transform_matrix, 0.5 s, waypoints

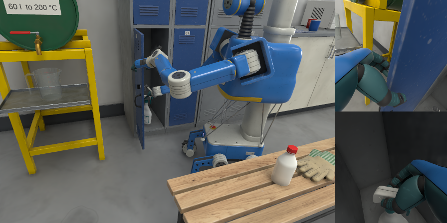R 620 -494 348, 68 -29 -67, -39 -92 0, 18, tips 12 27 124, 18 60 126, 3 61 125. L 613 -139 703, 8 -77 -63, -99 -10 0, 54, tips 15 -12 124, 21 -81 125, 4 -81 125. Base. Camera 442 1166 1098, -1 -88 -47, -100 -2 5
right matrix: 0.622 -0.390 0.679 0.620 -0.262 -0.921 -0.289 -0.494 0.738 0.001 -0.675 0.348; gripper: 0.018; thumb: 0.012 0.027 0.124; index: 0.018 0.060 0.126; middle: 0.003 0.061 0.125
left matrix: 0.066 -0.995 0.077 0.613 -0.630 -0.101 -0.770 -0.139 0.774 0.002 -0.634 0.703; gripper: 0.054; thumb: 0.015 -0.012 0.124; index: 0.021 -0.081 0.125; middle: 0.004 -0.081 0.125
base: 0.000 0.000 0.000

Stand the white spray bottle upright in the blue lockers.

right matrix: 0.622 -0.390 0.680 0.626 -0.262 -0.921 -0.289 -0.507 0.738 0.002 -0.674 0.329; gripper: 0.003; thumb: 0.019 0.060 0.111; index: 0.020 0.037 0.115; middle: 0.004 0.052 0.121
left matrix: 0.065 -0.995 0.077 0.613 -0.629 -0.101 -0.771 -0.138 0.775 0.001 -0.632 0.704
